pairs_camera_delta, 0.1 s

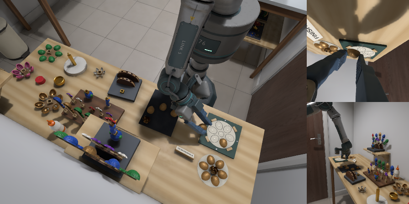R 213 87 675, 64 64 42, 57 -76 30, 30. Base. Camera 699, 3 -45 -89

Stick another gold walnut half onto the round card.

position x=+25 y=+17 z=-7 rotation rx=+0.0 ry=-5.9 rz=-12.7 grip=-7 | base forward=+0 left=+0 turn_left=+0.0
